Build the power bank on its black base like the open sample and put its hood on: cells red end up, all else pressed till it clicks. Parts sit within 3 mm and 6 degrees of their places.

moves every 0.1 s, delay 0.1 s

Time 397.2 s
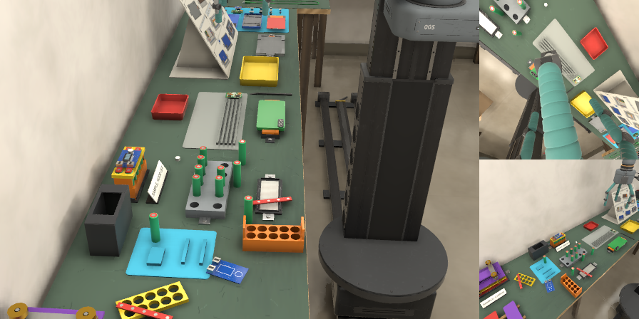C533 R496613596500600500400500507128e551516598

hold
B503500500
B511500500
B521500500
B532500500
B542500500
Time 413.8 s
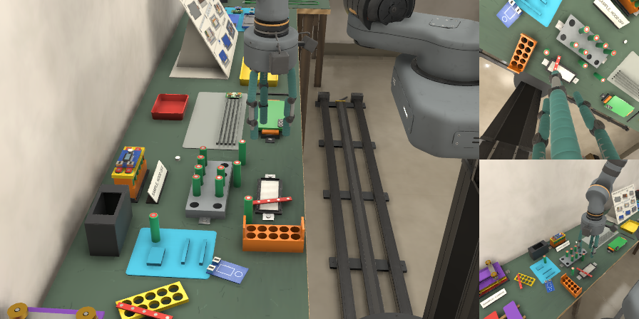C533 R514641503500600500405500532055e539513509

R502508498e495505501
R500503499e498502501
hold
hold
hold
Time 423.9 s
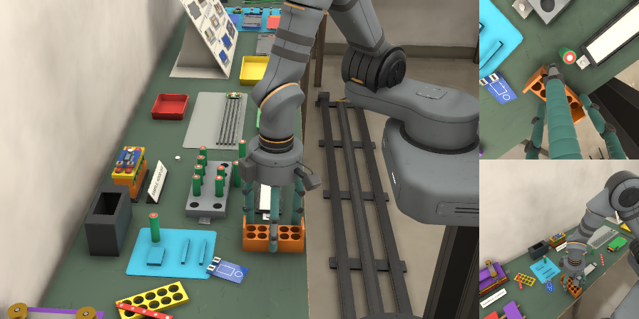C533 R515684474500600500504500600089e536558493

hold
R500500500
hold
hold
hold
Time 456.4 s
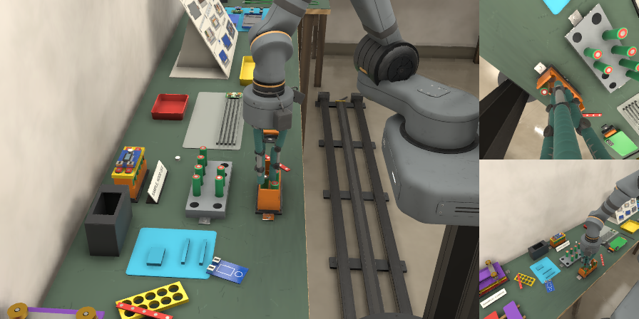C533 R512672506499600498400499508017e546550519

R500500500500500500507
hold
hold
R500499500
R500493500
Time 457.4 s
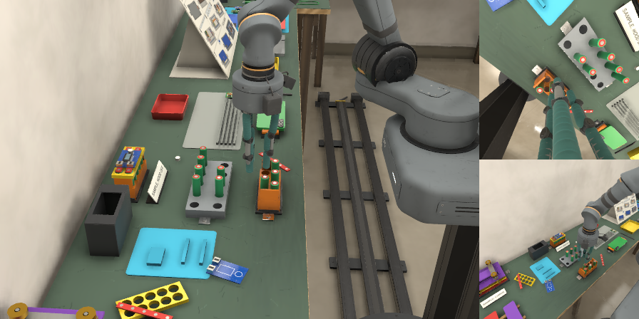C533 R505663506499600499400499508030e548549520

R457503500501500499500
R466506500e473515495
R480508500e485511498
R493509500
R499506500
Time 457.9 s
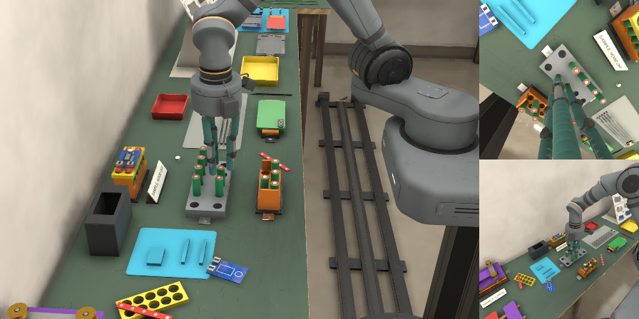C533 R488666506501600500400501508030e533556517

hold
hold
hold
R499505501500501501500
R499510501
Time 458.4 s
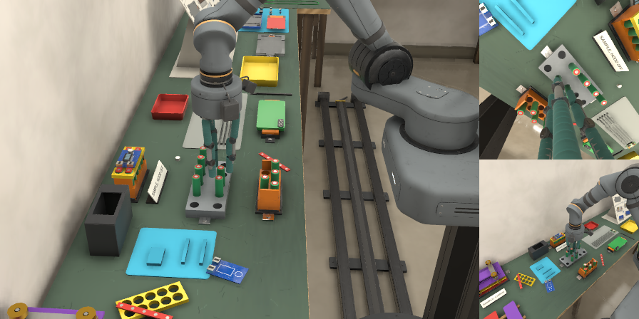C533 R487667506500600500400500509030e533556517

R500512501
R500511500
R500508500
R500506500501500500470
hold
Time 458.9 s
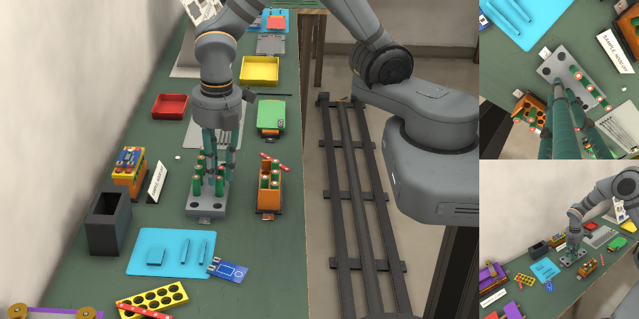C533 R487672506500600500400500509030e530558516

R500501500
R500501500
hold
hold
hold
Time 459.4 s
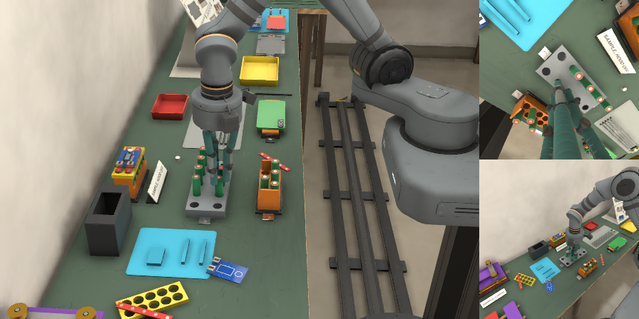C533 R487673506500600501400499509017e530558516

hold
R500499500
R500494500
R500486500
R503476501
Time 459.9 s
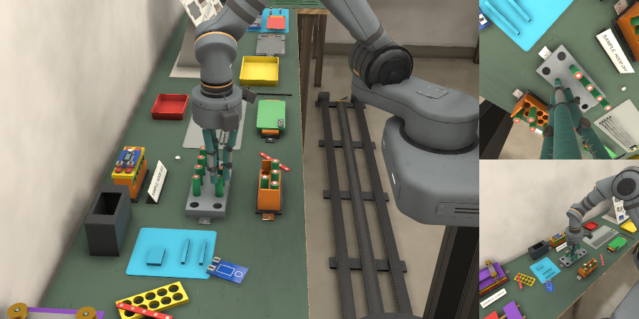C533 R487670506500600501400499509017e531557516

R508471503
R522478509
R535490515
R541496518499500500500
R541498518
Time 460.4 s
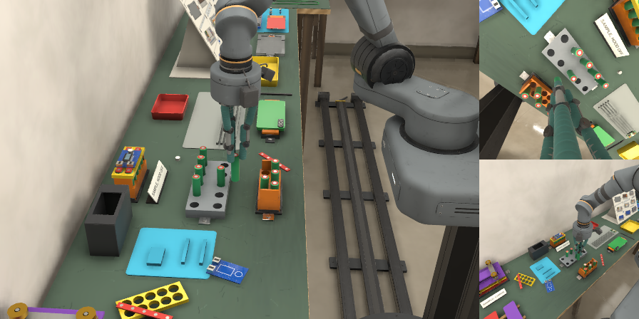C533 R501660512498600500400498509017e547549522

R535501515
R526505511
R515508506
R506508502
R501505500
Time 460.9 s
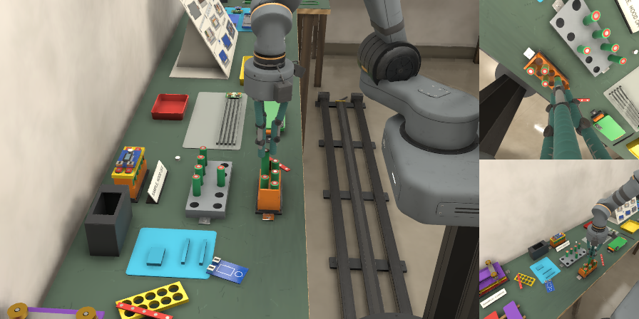C533 R513662517499600500400499509017e556547526

R500502500
hold
hold
R499502500
R500504500501500501500
R500506500
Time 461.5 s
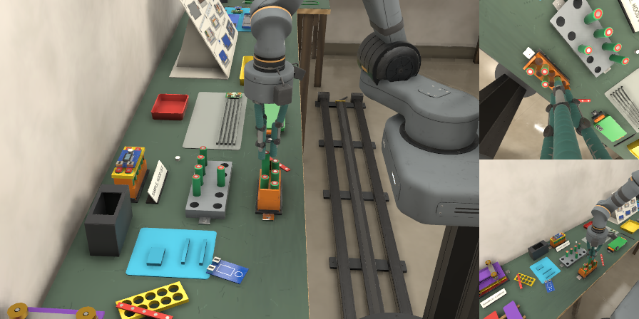C533 R513664517499600500400499509017e554548526

R500508500
R500511500
R500513500
R500512500
R500510500
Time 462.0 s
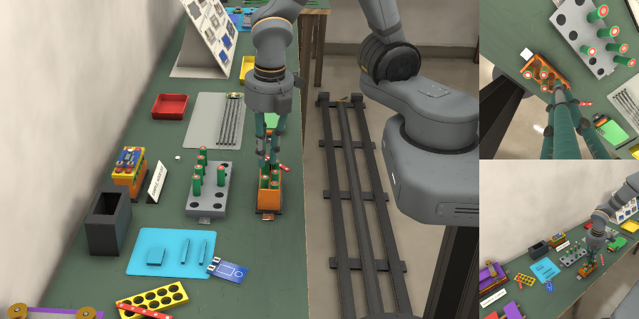C533 R513670517499600501400498509017e550550525

R500506500
hold
hold
hold
R500500500500500500510
R500500500500500500507
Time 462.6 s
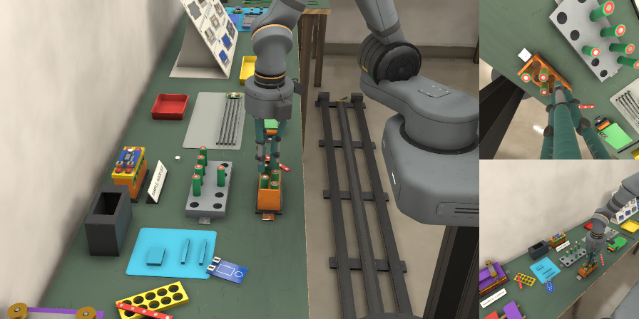C533 R513672517498600501400498509017e548550524

hold
hold
R500496500
R500490500
R492486499500500500506
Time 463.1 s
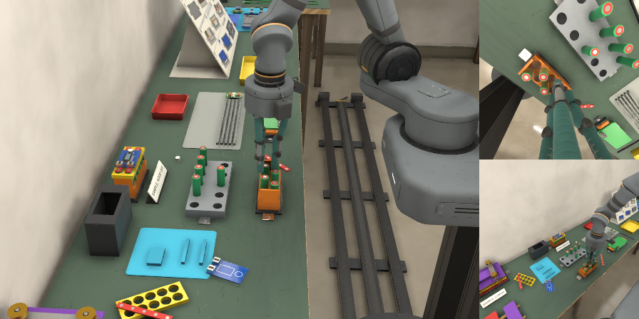C533 R513670517498600501400498509024e550549525

R477484499
R465487498500500499500
R457492497500500498500
R457496498500499499500
R464499499
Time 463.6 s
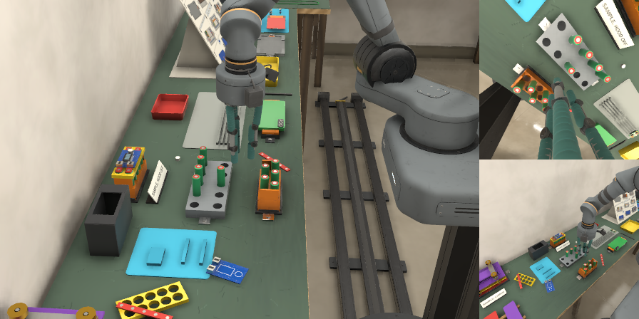C533 R497664516500600500400500509030e543551523

R476503499500500500500
R489508499
R497508500
hold
R500500500
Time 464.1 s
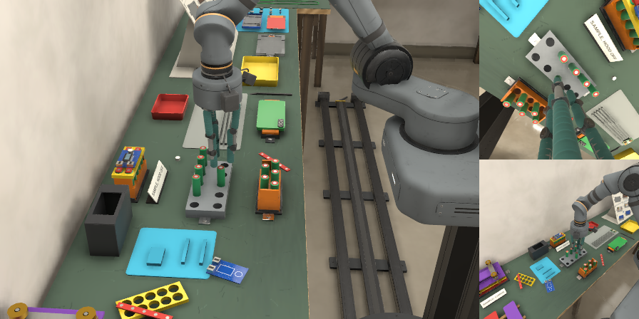C533 R488666516501600500400501508030e533555522

hold
hold
R500505501500500501500
R500510501
R500511501
R500510500
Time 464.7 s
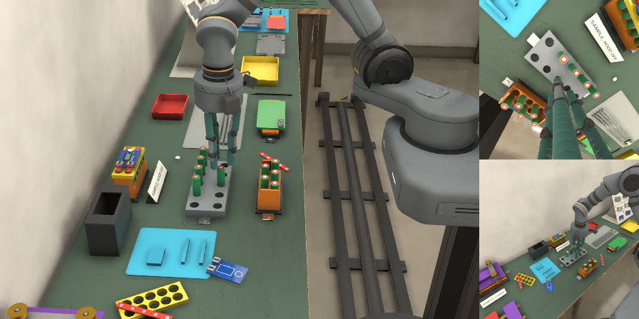C533 R488668516500600500400500508030e533556522

R500509500
R500506500500500501470
R500503500
hold
R500501500
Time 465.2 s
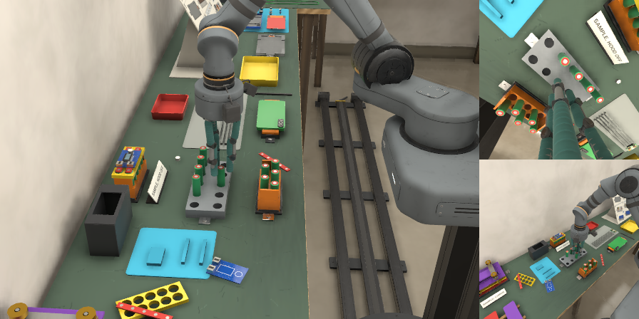C533 R488673516499600500400499508020e531558522

hold
hold
hold
hold
R500499500
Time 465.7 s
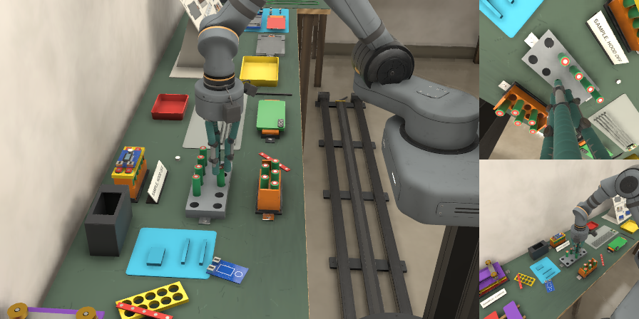C533 R488673516499600500400499508017e531558522

R500493500
R500483500
R502471500
R507463498
R522467493
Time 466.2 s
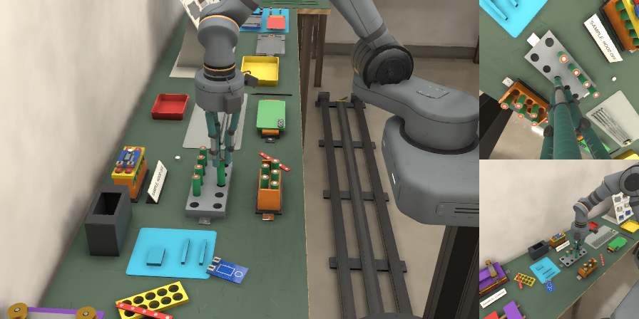C533 R488665516499600500400499508017e535554522

R538477487500500499500
R546485484
R548490484
R543495486
R534498489499500498500
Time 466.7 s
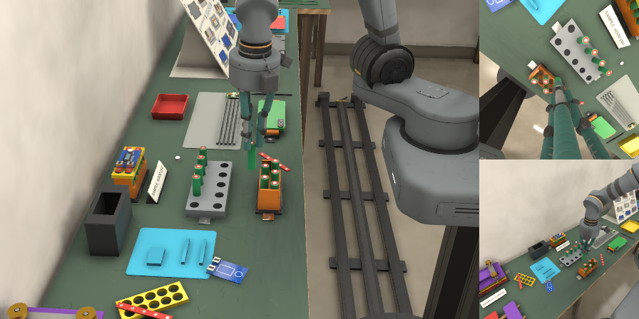C533 R510653509498600500400498508017e560545523

R521504493
R509509496
R502507498
hold
hold
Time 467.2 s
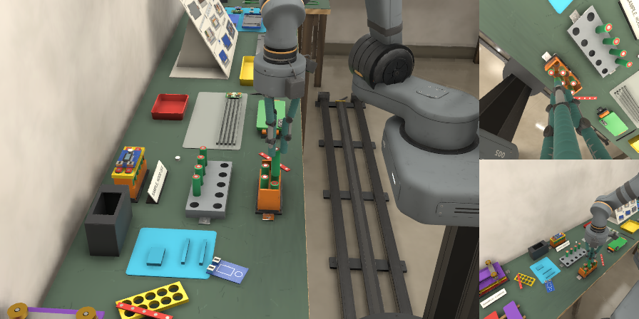C533 R518655506500600500400500508017e562545523

R500505500500500502500
R500512498501500503500
R501518498
R500521499e487505497
R500517500
